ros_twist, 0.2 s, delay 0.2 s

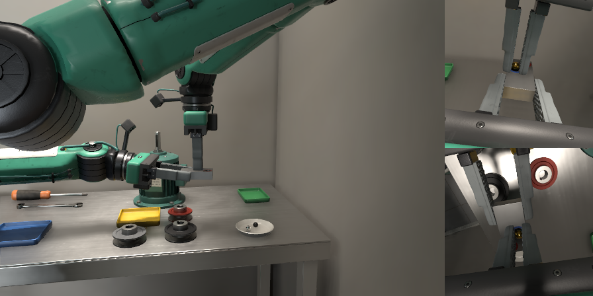R 464 -467 152, 0 -1 -100, 99 -17 0, 10. L 461 -440 131, -17 -98 -13, -98 17 0, 36. Camera -313 -396 327, 97 -16 -18, -16 -99 0

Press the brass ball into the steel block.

right_twist: {linear: {x: -0.002, y: 0.002, z: -0.001}, angular: {x: 0.01, y: 0.01, z: 0.00}}
right_gripper: {position: 0.022}
left_twist: {linear: {x: 0.000, y: 0.000, z: 0.000}, angular: {x: 0.00, y: 0.00, z: 0.00}}
left_gripper: {position: 0.001}
